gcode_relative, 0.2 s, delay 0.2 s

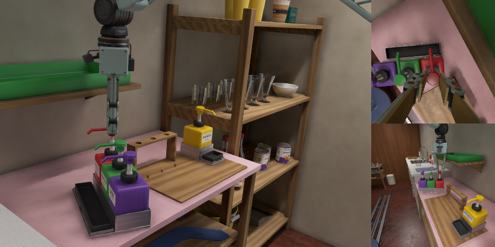R 992 115 237, 0 0 -100, 78 -63 0, 33. Base. Camera 158 827 580, 58 -76 -29, -78 -62 7

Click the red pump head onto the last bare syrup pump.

G91 G1 X-0.3 Y0.0 Z-5.9 A0.0 B0.0 C0.0 S0.0
